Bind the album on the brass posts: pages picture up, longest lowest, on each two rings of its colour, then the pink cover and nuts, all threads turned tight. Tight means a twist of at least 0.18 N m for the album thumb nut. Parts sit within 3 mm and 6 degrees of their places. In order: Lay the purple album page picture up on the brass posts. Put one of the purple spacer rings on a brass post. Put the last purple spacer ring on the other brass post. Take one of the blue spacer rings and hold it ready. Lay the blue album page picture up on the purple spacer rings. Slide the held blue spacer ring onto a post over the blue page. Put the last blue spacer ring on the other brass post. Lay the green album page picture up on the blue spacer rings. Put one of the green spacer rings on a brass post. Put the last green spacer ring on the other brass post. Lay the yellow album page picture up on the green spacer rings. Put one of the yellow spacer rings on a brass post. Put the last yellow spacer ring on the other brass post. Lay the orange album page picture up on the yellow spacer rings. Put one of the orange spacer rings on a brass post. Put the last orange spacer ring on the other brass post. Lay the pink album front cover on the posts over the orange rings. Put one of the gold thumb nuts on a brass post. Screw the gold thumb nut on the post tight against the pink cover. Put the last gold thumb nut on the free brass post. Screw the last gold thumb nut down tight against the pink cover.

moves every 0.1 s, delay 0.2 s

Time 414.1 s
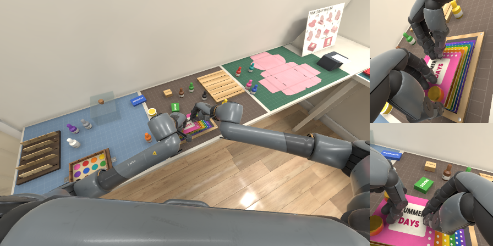C555 R511637352458591496473492596000t516541623i524552625m506549623r487541561e609577278 L494637337502600503479504402033t517478623i526428624m506428624r487460567e414612261 E504556

L500502500t500496500m500504500
Lt500496500i500504500m500504500
Lt500497500i500504500m500504500
L501501501500501500500t500497500i500504500m500504500
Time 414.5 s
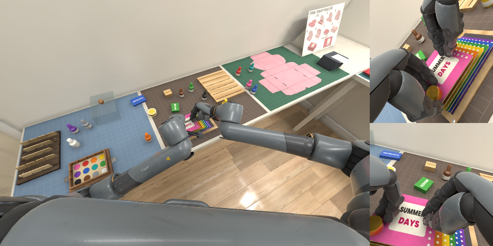C555 R511637352458591496473492596000t516541623i524552624m506549623r487541561e609577278 L494638336500600504501504400026t517474623i525432624m506432624r487460567e424616258 E504556

L501501501500502500500t500497500i500499500m500504500
L500501500500509500500t501496499i500502499m500502499
L500501500500518500500t502482495i499508498m500507497r500500498
L500501501499526500500t503471489i499515496m500513494r500500497
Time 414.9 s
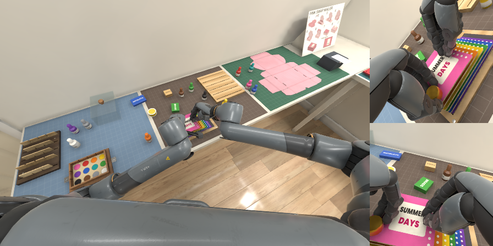C555 R511637352458591496473492596000t516541623i524552625m506549623r487541561e609577278 L494638337500600504498504400022t517473624i525433624m506436625r487460567e424616259 E504556

L500501501500532500500t502470488r500500497
L500501501500534500500t502467486i499515495m500514494r500500497
L500501501500535500500i499515495r500500497
L501501501500535500500t502470487r500500497
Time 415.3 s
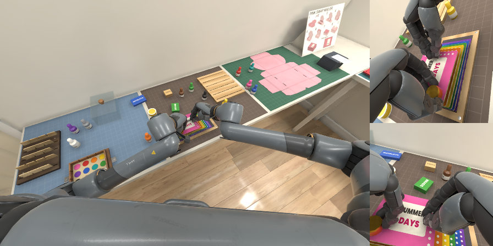C555 R511637352458591496473492596000t516541623i524552624m506549623r487541561e609577278 L494638337501600503459504409018t518471623i525435624m506437624r487460564e414611261 E504556

L501501501500535500500r500500497
L500501501499535500500
L500501501499535500500t501470487r500499497
L501501501499535500500
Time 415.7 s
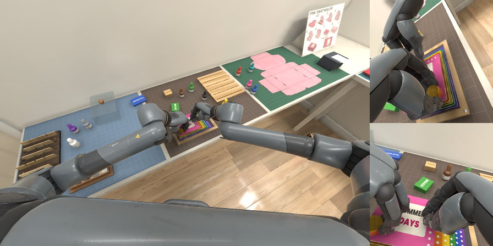C555 R511637352458591496473492596000t516541623i524552624m506549623r487541561e609577278 L494638337503600503424504436017t518470623i525435624m506437624r487460560e402601269 E504556

L501501501499535500500
L501501501500535501500r500499499
L501500501500534501500
L502500500499530500500
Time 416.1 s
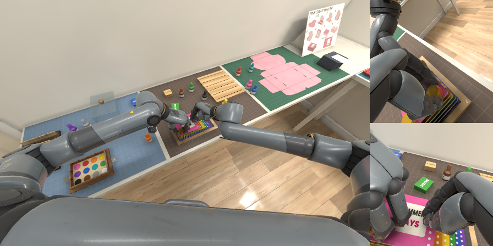C555 R511637352458591496473492596000t516541623i524552624m506549623r487541561e609577278 L494637338504600501401504487017t518470623i525435624m506437624r487459557e397589281 E504556

L502501499499524500500
R501503499 L501501499500513500500t500471487i499517494r500499500
L501501498500505500500
hold
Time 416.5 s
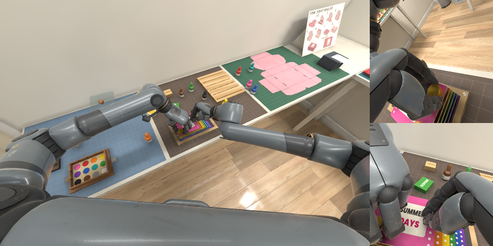C555 R511637352458591495473492596000t516541623i524552624m506549623r487541561e609577278 L494637338504600499403504525016t519469623i525434625m506438624r487458557e402585290 E504556

hold
L501501498499513500500
L501501499499525500500
L501501499500530500500
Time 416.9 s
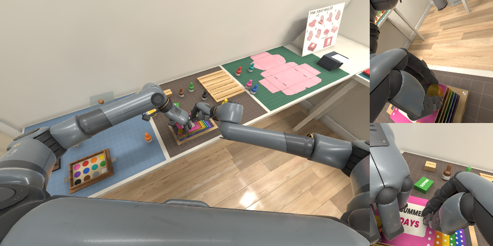C555 R511637352458591495473492596000t516541623i524552624m506549623r487541561e609577278 L494637338503600499404503529016t518469622i525434624m506438624r486457557e402585291 E504556

L501501498500528500500
L501501498499518500500t499472489i499519494
hold
L500501498500502499500
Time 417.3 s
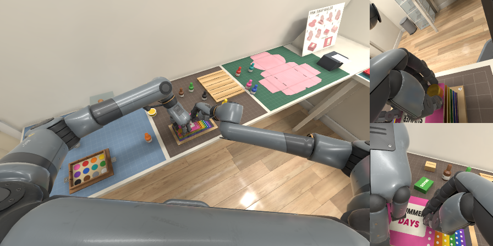C555 R510637352458591495473492596000t516541623i524552624m506549623r487541561e608577278 L494637338502600498422503563016t519469622i525433625m506438624r486457557e410583298 E504556

hold
hold
L500501498499513500500
L500501499499525500500
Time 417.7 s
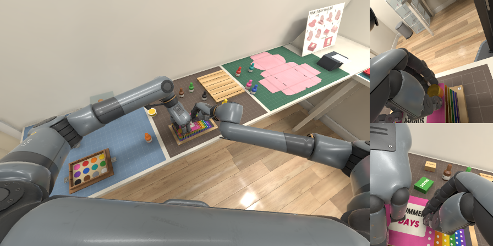C555 R511637352458591495473492596000t516541623i524552624m506549623r487541561e609577278 L494637338503600498424503565016t518469623i525434625m506438624r486457557e411583299 E504556

L500501499499530500500
L500501499499528500500
L500501499499518499500t498472488
hold
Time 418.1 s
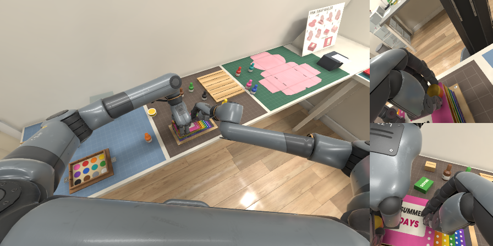C555 R510637352458591495473492596000t516541623i524552624m506549623r487541561e608577278 L494637338501600497449503586016t518469623i525433625m506438624r486457557e417581304 E504556

L498501498500502500500
Lt504473489i499519493m500510495
hold
L498501499499502500500
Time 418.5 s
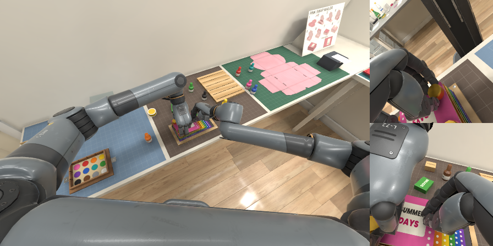C555 R510637352458591495473492596000t516541623i524552624m506549623r487541561e608577278 L495637337502600497459503591014t512468622i525434625m506440623r486457557e421581306 E504556

L498501499500509500500
L498501499500517500500t506473489m500509495
L498501499500522501500
L497501499500521501500t507471488i498522492m500509496e514490510
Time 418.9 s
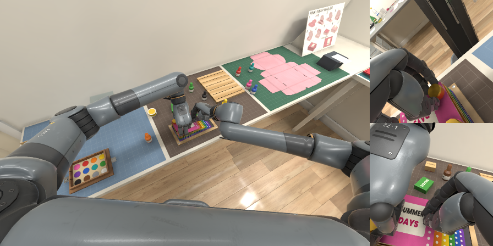C555 R510637352458591495473492596000t516541623i524552624m506549623r487541561e608577278 L495637337502600497467503594014t514468622i525433625m506440623r486457557e422580307 E504556

L495501500500513501500t510473489i498523492m500506499
L493501500t512476490i498525491m500502501
Lt511476489i498520493m500506497
R499504500 Lt511475489i498520493m500508496
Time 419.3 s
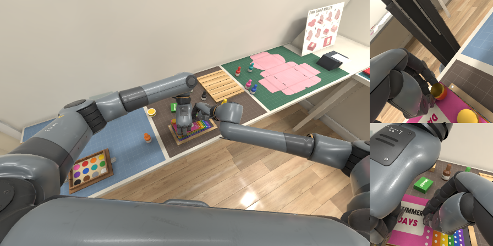C555 R510637352458590495473492596000t516541623i524552624m506549623r487541561e608577278 L495637337502600496490504599002t509460620i525435625m506448620r486457557e427577310 E504556

Lt511475490i498519494m500507497
L492500501t509485495i499514496m500501500r500501502
L491499501t508503501i500502499m500489503r500501505
Lt506516503i501494499m500481504r500502509
L492501502500497501500t506517503i501493499m500482503r500502507
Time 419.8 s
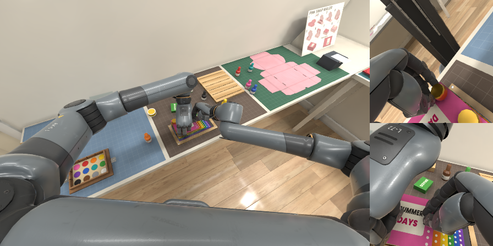C555 R510637352458591496473492596000t516541623i524552624m506549623r487541561e608577278 L495637337502600497491504599002t509460620i525435625m506448621r486457557e427577310 E504556

R499503499 L495501501500489501500t506514501i501494499r500501505
R500503499 L499499500500480501500t505507501i500497500
L500499500500470500500t503501500
R501503499 L500500500500464500500t501498500i500501500e470505485
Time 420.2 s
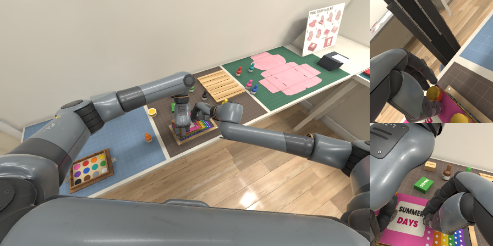C555 R511637352458591496473492596000t516540623i524552624m506548622r487541561e609577278 L494637337501600497484504599032t514478623i526428624m506429625r487460566e426578309 E504556

L500502500500467500500i500501500
L500503500500474500500t499497500i500502500m500503500
L500503500500486499500t500495500i500504500m500505500
Lm500505500
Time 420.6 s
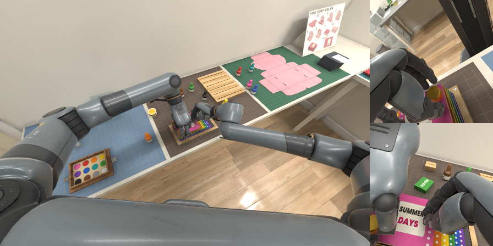C555 R511637352458591496473492596000t516541623i524552624m506549623r487541561e609577278 L494636337502600497441503581034t517479623i526428624m506428625r487460567e416580304 E504556

L500503500500500500500t500495500i500504500m500505500
Lt500495500i500504500m500505500
Li500504500m500502500
L500503500499503500500t500495500i500499500m500499500
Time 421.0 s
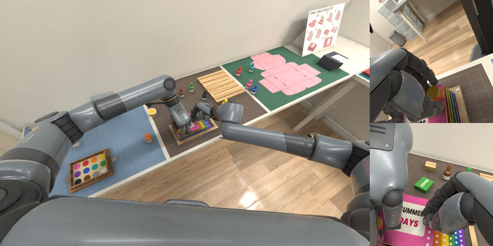C555 R511637352458591496473492596000t516541623i524552624m506549623r487541561e609577278 L494637337503600498431503573027t517476624i525432624m506433625r487460567e412580302 E504556

L500503500499508500500t500494500
L500503500499514500500t500494500
L501503500500521500500t500493499
L502503501500526500500t501487496i500506499m500507497r500500499
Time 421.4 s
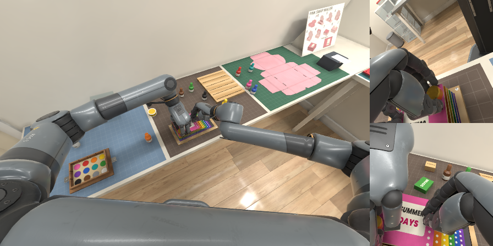C555 R511637352458591496473492596000t516541623i524552624m506549623r487541561e609577278 L494637337502600498435503576023t517473624i525432625m506433625r487460567e414580303 E504556

L502503500499528499500t501476491i499512497m500514495r500500497
L502502500499528499500t502468485i499518494m500519491
L502502500499524500500i499516495m500518492r500500497
L502501499499519500500i499516494r500500497
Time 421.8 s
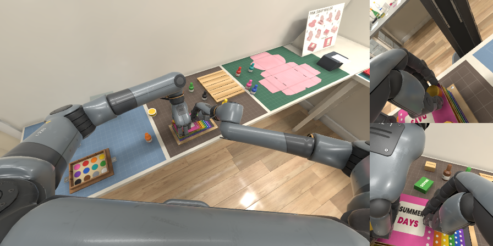C555 R511637352458591496473492596000t516541623i524552624m506549623r487541561e609577278 L494637338501600497463503593018t519468623i525433624m506434625r487460566e422579307 E504556

L501501499499512500500t497471487r500500497
Lt495471487i499517494r500500497
hold
Lt494471487r500499497
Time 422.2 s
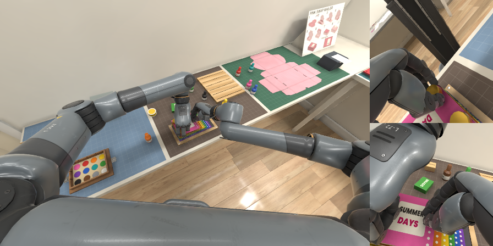C555 R511637352458591495473492596000t516541623i524552624m506549623r487541561e609577278 L494637337500600497488503599015t524467623i525434624m506436624r487460562e428578310 E504556

Lt495477491i499513496m500513495r500500498
Lt498492498i500504499m500504499r500500501
R501503500 Lt500501500i500499500m500499500
Lt500501500i500499500
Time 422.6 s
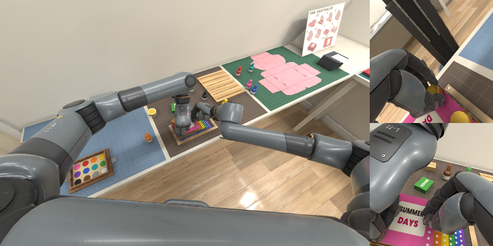C555 R511637352458591495473492596000t516541623i524552624m506549623r487541561e609577278 L494637337500600497489503599016t523467623i525434624m506436624r487459558e428578310 E504556

Lt499501500i500499500m500498500
Lt499502500i500498500m500498500
L500501500t498507500i500495500m500495500r500500501
Lt495509500m500494500r500500504
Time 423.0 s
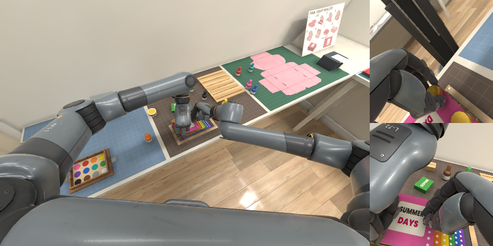C555 R511637352458591495473492596000t516541623i524552624m506549623r487541561e609577278 L494637337500600497489503599020t524470623i525432624m506433625r487459560e428578310 E504556

Lt493510500i500498500m500497500r500500505
Lt492509500i500501500
R501502500 L500500501t493507501r500500502
R501499499 L500495501r500500502e498493503
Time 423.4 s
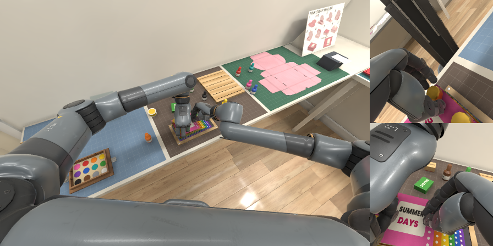C555 R511637352458591496473492596000t516541623i524552624m506549623r487541561e609577278 L494637337500600496490504599033t519477623i526427624m506428625r487460565e428578310 E504556

R501495499 L499489501500499500500e495487505
R505485500500501499500 L496483502500493500500t502498500e488484504
R512475501500501497500t501504499 L492480504500485500500t503496500e481486500
R525469501500502494500 L486481507500476500500t503496500e473491494
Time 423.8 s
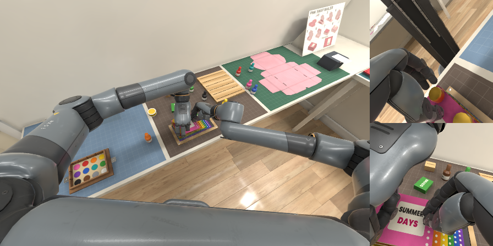C555 R511636351458591495473493596000t516541623i524552624m506550624r487541561e609576277 L494634337500600497488504599038t513483624i526429624m506428625r487460567e427575311 E504556

R536468501500504491500 L483483509500469500500e466494488
R544471500500505489500t500503499 L482485510500466501500e465497484
R549474499500505487500 L482485510500465501500e466500480
R552481497500505487500 L482486509500465500500e466498478
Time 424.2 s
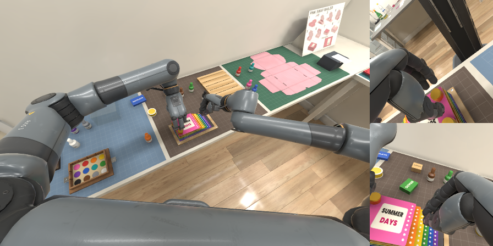C555 R524623352467594497477495597000t517541623i524552625m506550624r487541561e615565276 L488625341501600497452503588034t517479624i526429624m506428625r487460567e416570309 E504556

R553490495500505486500 L482487508500466500500
R552500493500505486500 L482489508500466500500
R548506492500505487500 L482491509500466501500
R538508492500504490500 L482493509500466501500
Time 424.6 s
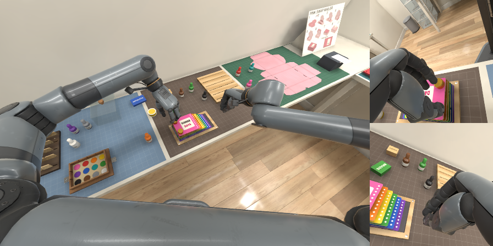C555 R547616351487599500484498599000t516541623i524552625m506550624r487541561e622550268 L480620345502600498415503552034t517479624i526429624m506428625r487460567e401569300 E504556

R526507494500503493500 L483494508500466500500
R513505497500501496500 L482495507500466500500
L482497507500466501500e478482476
R500500500 L482498506500466501500
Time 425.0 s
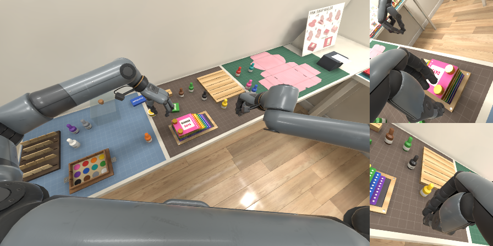C555 R562619348499600500489500599000t516541623i524552625m506550624r487541561e625546260 L472617349502600498400502504034t517479624i526429624m506428625r487460567e389565289 E504556

L483500506500465500500
L484501506500465500500
L484503505500466501500
R500500500 L483504505500466501500
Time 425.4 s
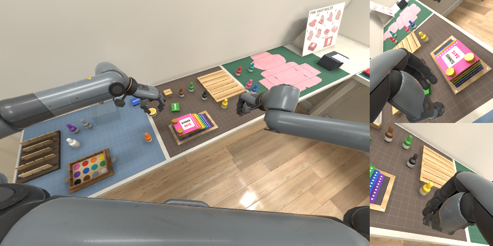C555 R562619348500600500489500599000t516541623i524552625m506550624r487541561e625545260 L465616352501600499411501454034t517479624i526429624m506428625r487460567e381558279 E504556

L483505505500465501500
L484506505501466501500
L485506505501468501500
L488504504501475500500
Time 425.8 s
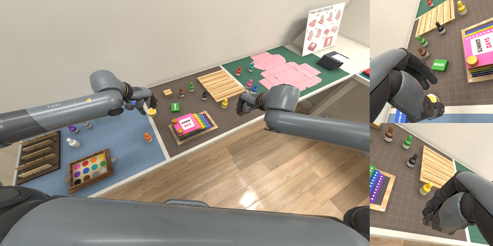C555 R562619348500600500489500599000t516541623i524552625m506550624r487541561e625545260 L457617354500600499445500416034t517479624i526429624m506428625r487460567e378557273 E504556

L492503503500483500500
L496502502500491501500
hold
L500500500500499500500
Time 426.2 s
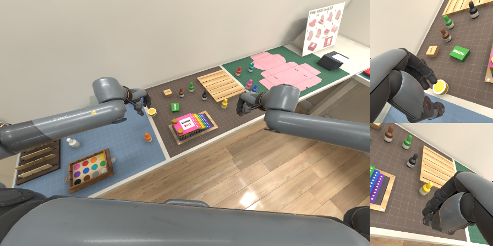C555 R562619348500600500489500599000t516541623i524552625m506550624r487541561e625545260 L453619355500600500475500403034t517479624i526429624m506428625r487460567e378563271 E504556

hold
hold
hold
hold
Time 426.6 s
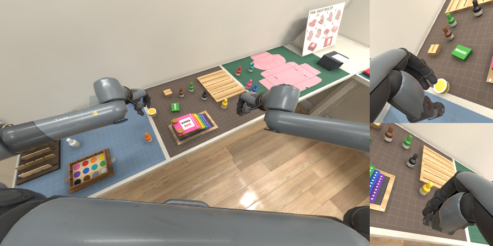C555 R562619348500600500489500599000t516541623i524552625m506550624r487541561e625545260 L452619355500600500477500403034t517479624i526429624m506428625r487460567e378563271 E504556

hold
hold
hold
hold
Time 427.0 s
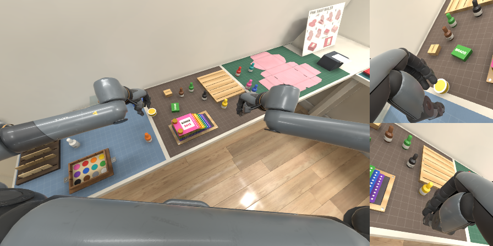C555 R562619348500600500489500599000t516541623i524552625m506550624r487541561e625545260 L452619355500600500476500403034t517479624i526429624m506428625r487460567e378563271 E504556

hold
hold
hold
hold
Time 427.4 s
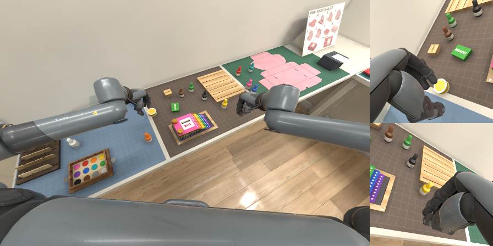C555 R562619348500600500489500599000t516541623i524552625m506550624r487541561e625545260 L452619355500600500476500403034t517479624i526429624m506428625r487460567e379563271 E504556

done
